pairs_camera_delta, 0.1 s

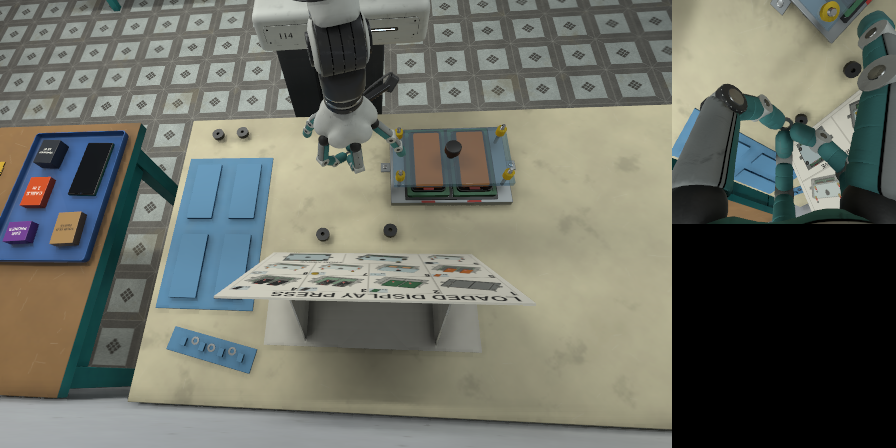R 24 -131 683, 8 39 92, -29 89 -35, 10, tips 0 -12 132, 94 -30 143, 8 11 132, -7 11 132, -93 -31 143. Base. Camera 739, -10 -39 -92

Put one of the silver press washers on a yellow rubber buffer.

position x=+49 y=-4 z=+18 rotation rx=+0.1 ry=+0.6 rz=-0.3 grip=-10 thumb thumb_x=+0 thumb_y=+3 thumb_z=-3 index index_x=+0 index_y=+0 index_z=+0 middle middle_x=-2 middle_y=-2 middle_z=-2 ring ring_x=+1 ring_y=-3 ring_z=-2 little little_x=-1 little_y=+0 little_z=+0 | base forward=+0 left=+0 turn_left=+0.0
